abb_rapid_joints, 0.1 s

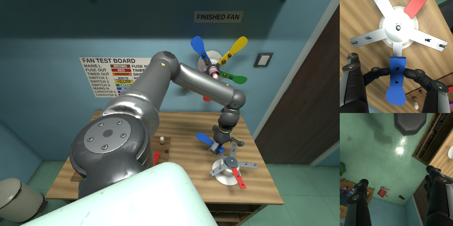R joints -39 142 49 102 -77 36 54, 522 -271 453, 0 0 -100, 0 100 0, 126, tips 0 -75 145, 23 74 147, 0 74 147, -23 74 147. L joints 92 57 -114 99 -66 -5 147, 508 364 143, 4 1 -100, -96 -28 -4, 25, tips 0 24 129, 23 -88 141, 0 -19 130, -23 -88 141. Torso joints 876. Base. Head 64 42. Camera 93 75 789, 32 66 -67, 90 -44 0
T_ROB_R: MoveAbsJ [-39.1,142.4,49.1,102.0,-76.9,36.0,54.3], vmax, fine, tool0;
T_ROB_R: g_MoveTo 126.1;
T_ROB_R: Set_thumb [0.0,-75.3,145.1];
T_ROB_R: Set_index [23.0,73.6,146.7];
T_ROB_R: Set_middle [0.0,73.6,146.7];
T_ROB_R: Set_ring [-23.0,73.6,146.7];
T_ROB_L: MoveAbsJ [91.6,57.4,-114.0,98.7,-66.1,-4.6,147.1], vmax, fine, tool0;
T_ROB_L: g_MoveTo 24.8;
T_ROB_L: Set_thumb [0.0,24.0,128.5];
T_ROB_L: Set_index [23.0,-87.8,140.9];
T_ROB_L: Set_middle [0.0,-18.6,130.1];
T_ROB_L: Set_ring [-23.0,-87.8,140.9];
Set_torso [876.2];
Set_base [0.0,0.0,0.0];
Set_head [63.8,42.3];

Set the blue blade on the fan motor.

T_ROB_R: MoveAbsJ [-39.1,142.4,49.1,102.1,-76.9,36.1,54.3], vmax, fine, tool0;
T_ROB_L: MoveAbsJ [90.8,56.7,-113.8,98.1,-65.5,-5.0,148.4], vmax, fine, tool0;
T_ROB_L: g_MoveTo 10.4;
T_ROB_L: Set_thumb [0.0,17.7,125.9];
T_ROB_L: Set_index [23.0,-89.0,140.3];
T_ROB_L: Set_middle [0.0,-9.0,125.7];
T_ROB_L: Set_ring [-23.0,-89.0,140.3];
